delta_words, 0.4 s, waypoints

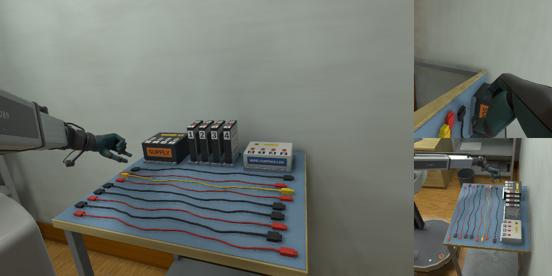R -339 335 868, 79 61 1, -1 -1 100, 21, tips 15 20 122, 15 75 123, 6 36 87, -8 31 78, -18 32 70. Base. Camera 386, -3 31 95, 100 9 0

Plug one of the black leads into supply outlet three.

R right 4 down 3 near 2 cw 1 close 1t500501500i500498500m500500499r500500499l501500499 B500500500
